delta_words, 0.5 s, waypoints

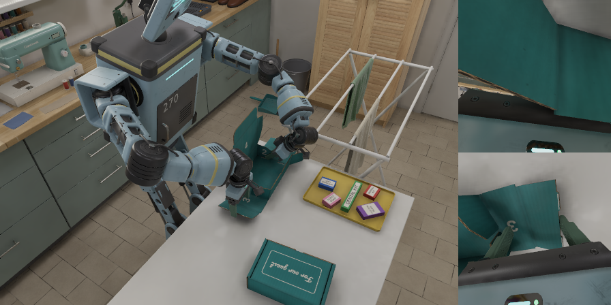R 6 967 834, 2 100 4, -48 4 -87, 86. L 130 980 1101, -59 74 31, -47 0 -88, 2. Base. Camera 998, -2 66 76, 100 4 0

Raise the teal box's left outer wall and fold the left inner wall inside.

R right 17 up 35 away 29 tipaway 8 tipright 4 close 1 L left 1 down 13 near 1 tipnear 1 ccw 1 tipright 1 close 2 B500500500
